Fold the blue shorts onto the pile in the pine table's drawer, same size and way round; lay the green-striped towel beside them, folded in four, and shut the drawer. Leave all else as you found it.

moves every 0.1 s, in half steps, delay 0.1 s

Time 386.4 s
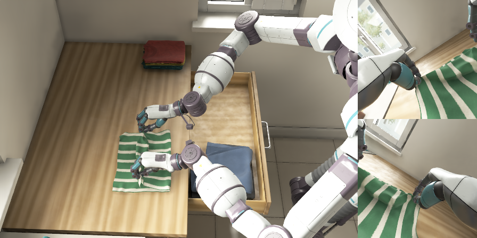C548 R464861561450587500413450503000t524552651i532570655m506565652e579793651 L462861504450587500587550496000t522447651i528430654m506435652e577819406

hold
L500498500
hold
hold
R496502500 L496502500
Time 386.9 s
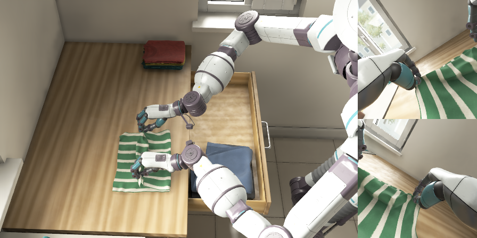C548 R464861561450587500414450503000t524552651i532570655m506565652e579793651 L462861504450586500586550497000t522447651i528430654m506435652e577819406

R491506500 L491506500
R487510499 L484510500
R484512500 L482512499e491496509
R480512498 L482512499
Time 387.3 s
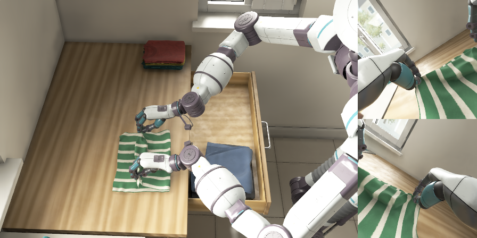C548 R462862561450587500413450503000t524552651i532570655m506565652e579794650 L460862504450586500586550497000t522447651i528430654m506435652e577819407

R479512500 L482512499
R482514499 L484514500
R483512502 L482512499
R487510499 L486510501
